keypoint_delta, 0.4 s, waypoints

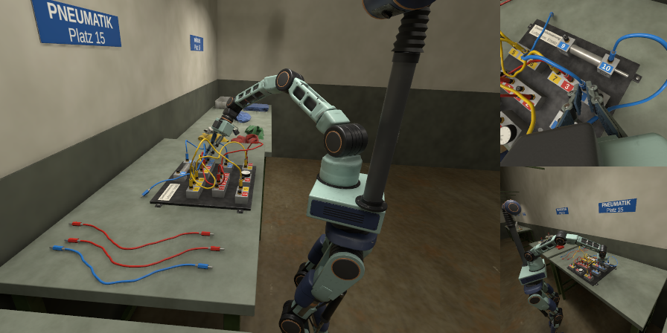R -189 470 1289, -44 82 -37, -66 -1 76, 12. Base. Camera 1445, 2 38 93, 100 -4 0

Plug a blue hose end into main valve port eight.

R500511501492500507508500489 B500499500
